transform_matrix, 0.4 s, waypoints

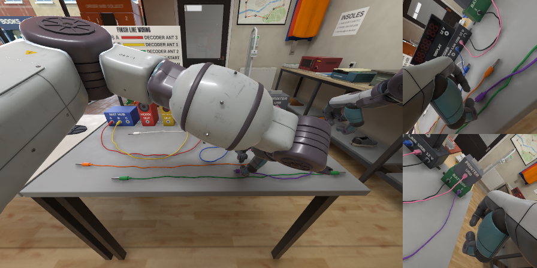R 699 -500 145, 10 -26 -96, 100 0 10, 5, tips 24 40 133, 26 77 136, 9 54 93. L 609 -137 41, 11 37 -92, -99 9 -8, 7, tips 24 -39 134, 27 -77 135, 8 -54 93. Base. Head 0 33. Camera 267 0 399, 84 0 -55, 0 -100 0
right matrix: 0.022 0.995 0.097 0.699 0.966 0.004 -0.260 -0.500 -0.259 0.099 -0.961 0.145; gripper: 0.005; thumb: 0.024 0.040 0.133; index: 0.026 0.077 0.136; middle: 0.009 0.054 0.093
left matrix: -0.055 -0.992 0.112 0.609 -0.926 0.092 0.367 -0.137 -0.374 -0.084 -0.924 0.041; gripper: 0.007; thumb: 0.024 -0.039 0.134; index: 0.027 -0.077 0.135; middle: 0.008 -0.054 0.093
base: 0.000 0.000 0.000
head: 0.000 0.577

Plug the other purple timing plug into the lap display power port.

right matrix: 0.022 0.995 0.097 0.699 0.966 0.004 -0.260 -0.500 -0.259 0.099 -0.961 0.146; middle: 0.009 0.054 0.092
left matrix: -0.057 -0.992 0.115 0.611 -0.927 0.095 0.363 -0.145 -0.371 -0.086 -0.925 0.011; index: 0.026 -0.077 0.136; middle: 0.008 -0.054 0.092
